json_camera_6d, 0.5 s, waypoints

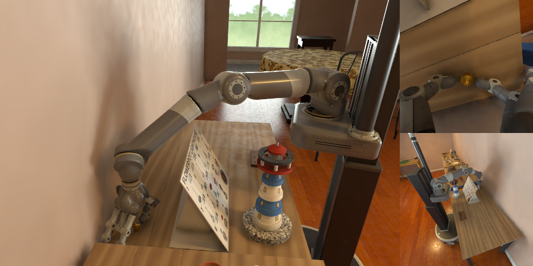R -222 328 1037, -1 90 44, -48 38 -79, 40, tips 0 -34 158, 30 124 158, 0 29 160, -30 123 158. Base. Camera 759, 1 -90 -43
{"arm": {"position": [-0.222, 0.328, 1.037], "rotation": [0.879, 0.216, -0.424, -0.476, 0.381, -0.793], "gripper": 0.040, "thumb": [0.000, -0.034, 0.158], "index": [0.030, 0.124, 0.158], "middle": [0.000, 0.029, 0.160], "ring": [-0.030, 0.123, 0.158]}, "base": [0.000, 0.000, 0.000]}

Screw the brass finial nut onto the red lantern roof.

{"arm": {"position": [-0.222, 0.337, 1.042], "rotation": [0.879, 0.216, -0.425, -0.476, 0.381, -0.792], "gripper": 0.039, "thumb": [0.000, -0.033, 0.157], "index": [0.030, 0.125, 0.156], "middle": [0.000, 0.031, 0.160], "ring": [-0.030, 0.124, 0.157]}, "base": [0.001, 0.000, 0.001]}
